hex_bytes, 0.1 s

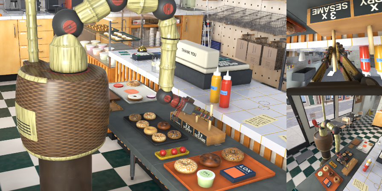R 360 712 1763, 85 47 25, -28 1 96, 11. Base. Camera 1674, 1 33 95, 100 -4 0

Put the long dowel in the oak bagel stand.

801805806800800800FF3800800800
